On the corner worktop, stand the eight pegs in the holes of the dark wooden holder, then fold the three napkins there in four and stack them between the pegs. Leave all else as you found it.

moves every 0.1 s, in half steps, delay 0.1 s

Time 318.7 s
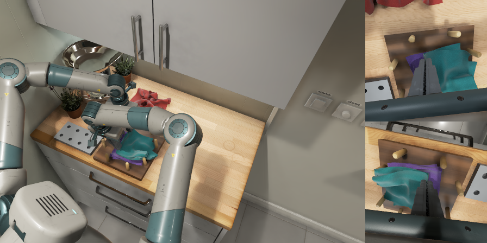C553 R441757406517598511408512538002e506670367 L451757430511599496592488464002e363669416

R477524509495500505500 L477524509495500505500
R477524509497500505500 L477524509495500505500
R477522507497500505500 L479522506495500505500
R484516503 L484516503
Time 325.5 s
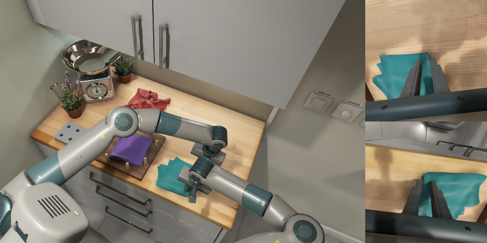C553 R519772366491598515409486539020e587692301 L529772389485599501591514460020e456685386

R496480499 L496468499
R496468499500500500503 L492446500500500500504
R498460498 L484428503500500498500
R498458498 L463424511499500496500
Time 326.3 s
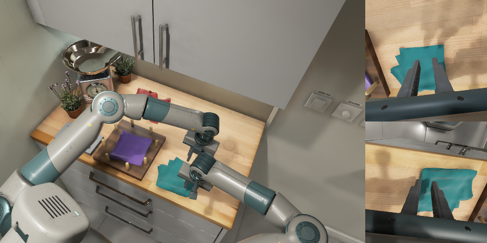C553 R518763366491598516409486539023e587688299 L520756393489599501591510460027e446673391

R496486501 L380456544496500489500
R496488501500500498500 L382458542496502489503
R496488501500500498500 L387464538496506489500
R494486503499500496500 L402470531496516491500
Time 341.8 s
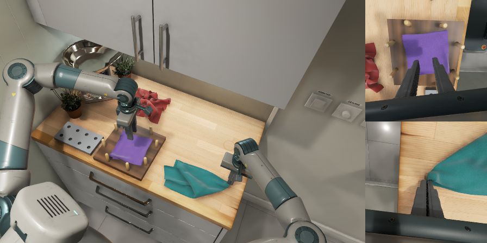C553 R564773378499600500409499541002e589695296 L457742413500600500476500403030e372669417

R498496498500538500500 L550502484502506500500e555496499
R498496498500544500500 L563502479502508500500e567496497
R498494498500548500500 L569504478500508500500e575498496
R498494498500550500500 L571504476500508498500
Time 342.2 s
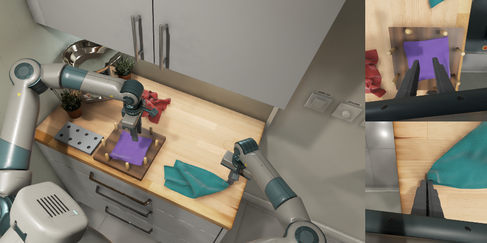C553 R564773378499600500417499555002e589695296 L464742411500600501474501403030e379668417

R498494498500550500500 L571504478500506498500
R497494496500550500500 L571504478500506498500
R497494496500548500500 L569506478500508498500
R497494496500548500500e498492502 L569508478500508500500
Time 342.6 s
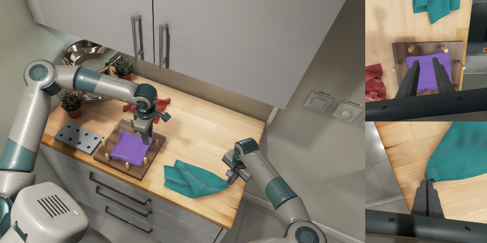C553 R564772377499600500435499576002e589694296 L475743408500600500470500405030e391669416

R498494498500548500500 L567514479502508500500
R498494498500550498500 L565518479502508500500
R498494498500550500500 L558524483502508498500
R498494498500550500500 L552526484
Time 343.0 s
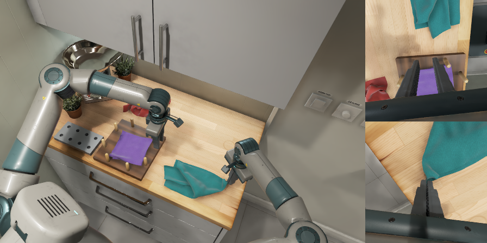C553 R564772377500600500457500590002e589693296 L487745404500600500466500406030e402670414

R498494498500550500500 L544528487500506498500
R496494499500550500500 L540530488
R496494499500548500500 L537534489500504500500
R496494499500548500500e497492505 L535536489500504500500
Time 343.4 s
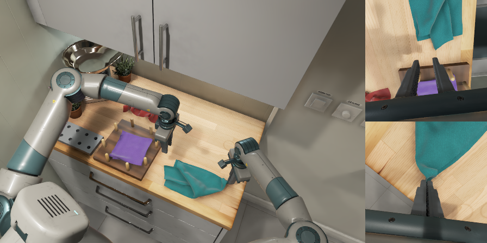C553 R564771377500600500483500599002e589693296 L495750402500600500463500407030e410673413

R498494498500548500500 L535538489500506500500
R497494496500550498500 L533538490
R497494496500550498500 L533540490502506498500e539524492
R497494496500548500500 L533540490
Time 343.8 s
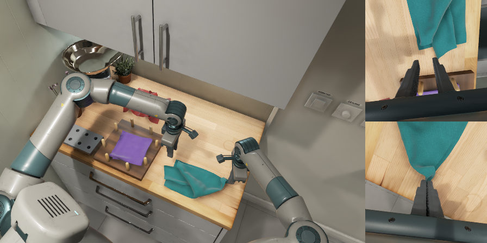C553 R564771377500600500510500600002e589692296 L501756401500600500460500408030e417678412

R498494498500546500500 L531538492502504498500
R498496498500542500500 L529536492500504498500
R498496498500532500500 L519526494
L509514496500502500500
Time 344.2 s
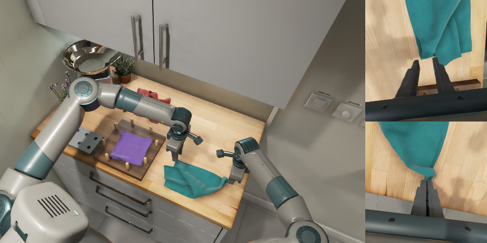C553 R564770377500600500535500594002e588691296 L506762399500600501458501409030e422681411

hold
hold
hold
L498498498
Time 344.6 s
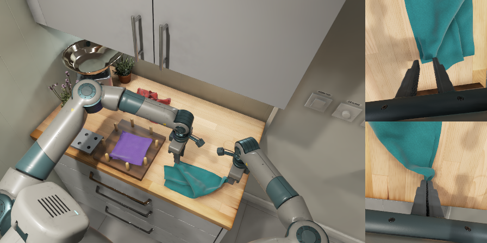C553 R564770377500600500543500591002e588691296 L508764399500600500458500409030e424682410

L499504496500500500503
L505518493
L508532490500500500506
L510540488
L508540490
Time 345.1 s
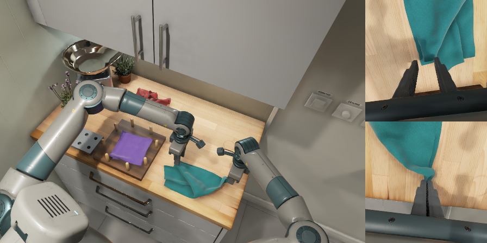C553 R564770377500600500542500591002e588691296 L508767398500600500458500409036e425684410

L505532493
L501526496
L498520498
L498516498
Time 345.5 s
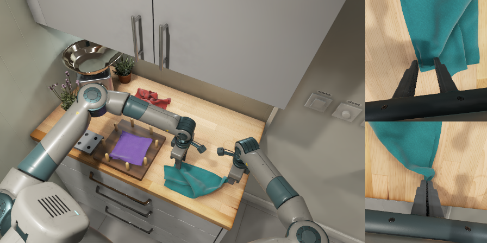C553 R564770377500600500542500591002e588691296 L510773397500600500458500409036e427687410

L498510498500500498500
L498504498
hold
L498498498500500500492
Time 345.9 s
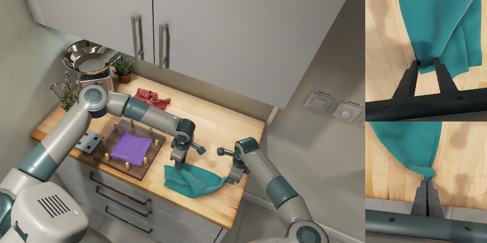C553 R564770377500600500542500591002e588691296 L510775397500600500458500409036e427689410

hold
L498498498
hold
hold
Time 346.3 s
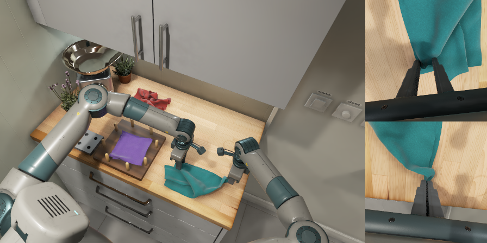C553 R564770377500600500542500591002e588691296 L510775397500600500458500409028e427689410

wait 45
L498498498500500500490
L498498498500500500490
hold
hold
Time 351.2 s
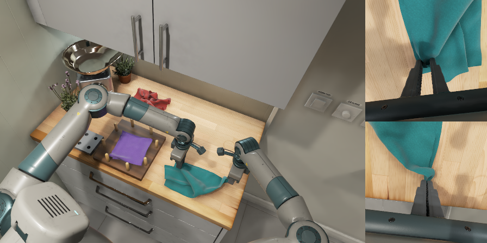C553 R564770377500600500542500591002e588691296 L510775397500600500458500409018e428689410

L496498499500500498491
L496498499500500498491
hold
L498498498
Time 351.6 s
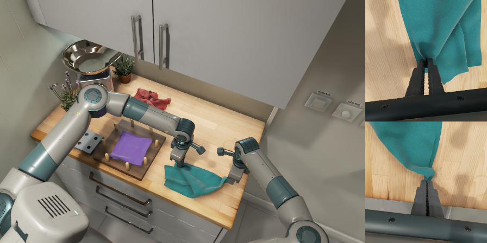C553 R564770377500600500542500591002e588691296 L510775397501600500458500409008e427689411

hold
L498498498500500500495
hold
hold
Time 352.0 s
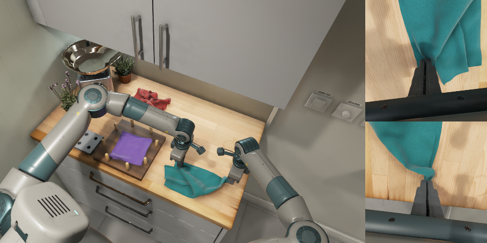C553 R564770377500600500542500591002e588691296 L510775397501600500458500409002e427689411

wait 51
R495486493 L493482497
R491472487 L489464496
R489460484 L483448495
R488454480 L480440494
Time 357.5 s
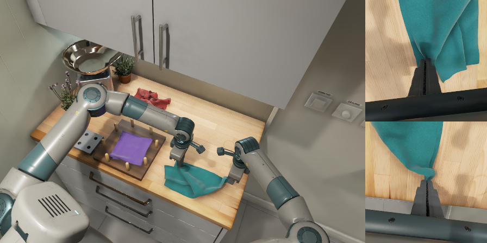C553 R564768376500600500542500591002e589690295 L509772397501600500458500409002e426688411

R488454480 L478438494
R488454480 L478438494
R488456480e498478488 L481440496
R488458482 L483446495
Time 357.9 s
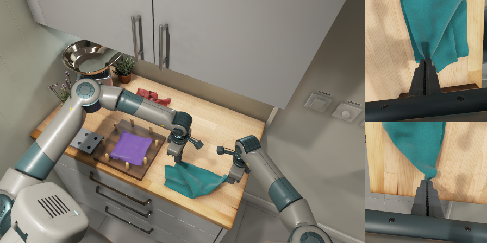C553 R562761373500600501542500591002e589688292 L506763396501600500458500409002e423682411

R489470486 L487460496
hold
hold
hold
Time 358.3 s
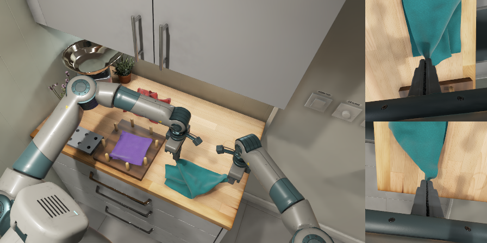C553 R561757371500600500542500591002e588685290 L505757396501600500457500409002e421678411

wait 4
R496496499
hold
hold
R495480493 L495482493
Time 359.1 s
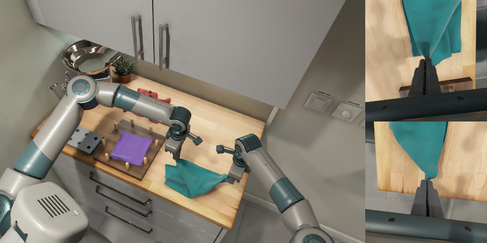C553 R561757371500600500542500591002e588685290 L505757396501600500458500409002e421678411

R491462487502500498500 L489462488502500500500
R488436480 L486436482e491460487
R485420474504500497500 L481420477504500499500e487450484
R484408472504500499500 L480410473504500499500e486442480
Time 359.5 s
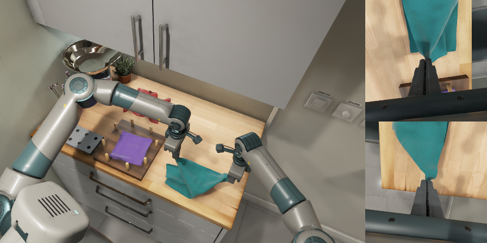C553 R560751369501600501542499591002e588684289 L504751394501600501458501409002e420675410

R484404471504500499500 L480404471504500497500
R482402471504500499500 L480402471504500499500
R482402471504500497500 L480404471504500499500
R482402471504500497500e489462478 L480404471504500499500
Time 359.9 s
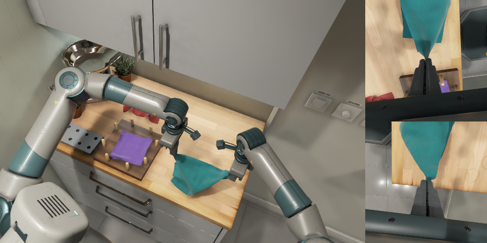C553 R558736365501600504542496590002e588679284 L501737390502600503458503410002e417665407

R482404469 L478404470504500499500
R481406465504500497500 L477404466504500497500
R478410460 L474408462
R477418454 L475418456
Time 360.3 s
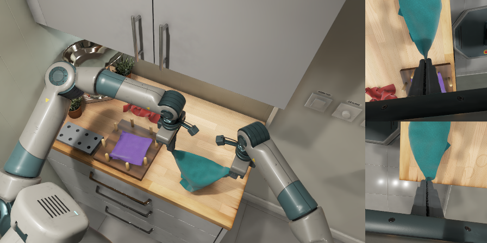C553 R555722360503600506542494590002e586673280 L498722385503600505458506410002e414657403

R476428450498500500500 L472428450
R473438446496500503500 L473438444498500502500
R472444442494500503500e493478475 L470446443496500503500e491464475
R469450437 L470450439494500503500
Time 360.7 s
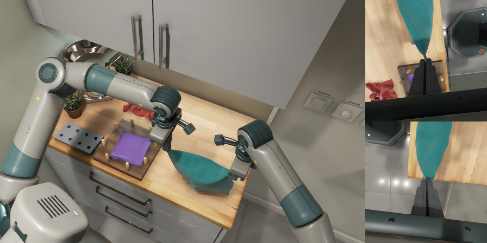C553 R552710352502600506542494590002e585669276 L494710378503600505458506410002e411650399

R469452435494500501500 L467454437494500503500
R468456433494500501500 L466456433494500503500
R469456435492500502500 L467458435494500503500
R472462440 L470462441494500501500
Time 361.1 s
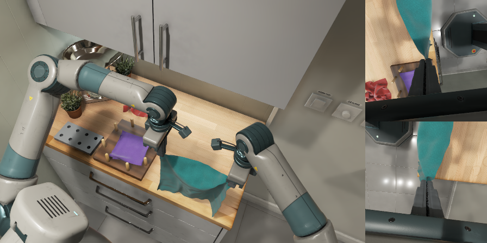C553 R547703342502600503542496591002e584667271 L489703368501600503457503410002e409644395

R476466450494500503500 L476466450494500501500
R481478467 L483478467
R488486480
L494496491
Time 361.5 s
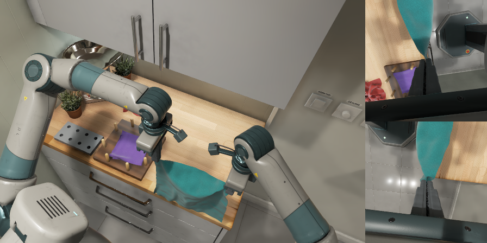C553 R544698335500600501542499591002e583665268 L486698361501600500458500409002e408641393

L495498497
hold
hold
hold
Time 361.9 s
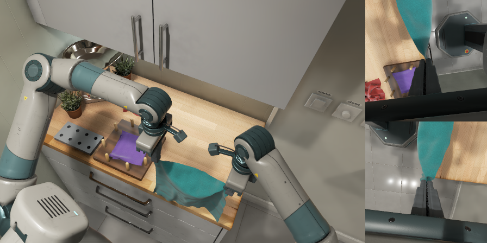C553 R544698334500600500542500591002e583665268 L486698360500600500458500409002e408641393

hold
L496498499
hold
hold
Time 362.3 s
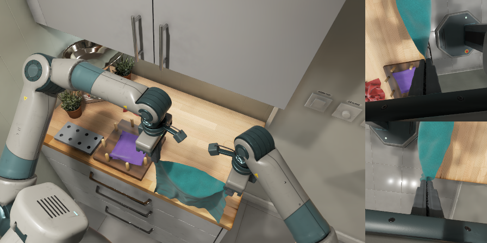C553 R544698334500600500542500591002e583665268 L486698360500600500458500409002e408641393

hold
hold
hold
hold
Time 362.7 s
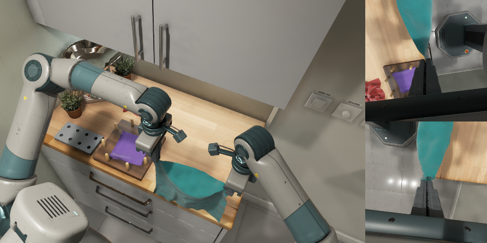C553 R544698334500600500542500591002e583665268 L486698360500600500458500409002e408640393

hold
hold
hold
hold
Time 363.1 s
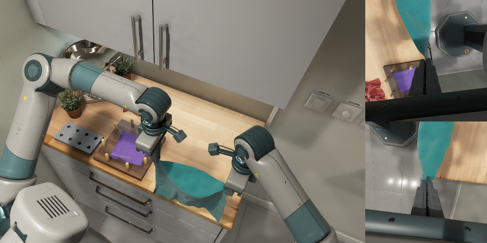C553 R544698334500600500542500591002e583665268 L486698360500600500458500409002e408640393

hold
hold
hold
hold
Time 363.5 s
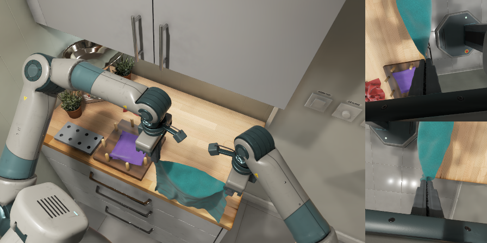C553 R544698334500600500542500591002e583665268 L486698360500600500458500409002e408640393

hold
hold
hold
hold
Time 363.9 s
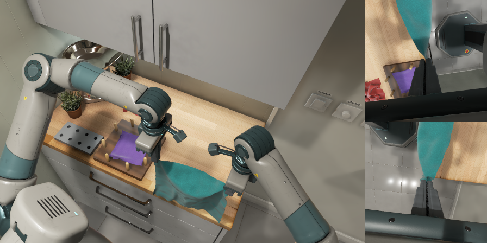C553 R544698334500600500542500591002e583665268 L486698360500600500458500409002e408640393

R495516495e503506493 L493518495
R494536491e506516489 L490536492
R493556487e511526484 L486556489
R495564485 L485564487
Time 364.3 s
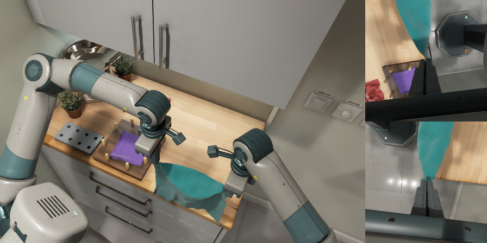C553 R543702334500600500542500591002e583666267 L485702360500600500457500409002e407641393

R495570487 L486570491
R498570492 L489572496e504524520
R504564509504500497500 L496564513502500500500
R512552530506502497500 L507552533506500497500
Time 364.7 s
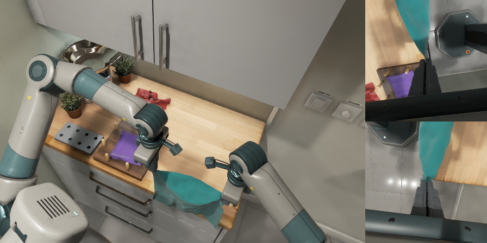C553 R543713332500600500542500591002e586671264 L484713358500600500457500409002e408644396

R520536549507502496500 L516536552507500496500
R524522562509500496500 L523522563509500494500
R528512568509500496500e500498529 L528512568509500496500
R528508570509500496500e498494529 L528510570509500496500
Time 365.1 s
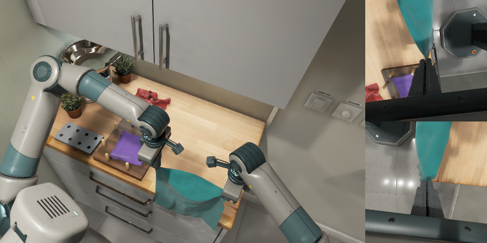C553 R547719340502600504543496590002e587675266 L487719366502600504458504410002e408648399

R528508570509500496500 L528510570509500496500
R528510570511500496500 L528512570509500496500
R528514570511500494500 L528514570511500494500
R528518570511500494500 L528518570511500494500
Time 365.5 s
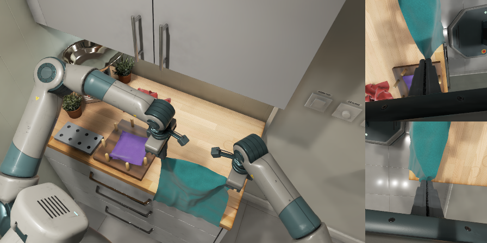C553 R552721351503600509542491590002e587674271 L492721377504600508458509410002e409651401

R528522568511500494500 L528522568511500494500e510518510
R527524566511500496500 L525526566509500496500e512518510
R527526564509500496500 L525526566509500496500
R527528564509500496500 L525528564509500496500
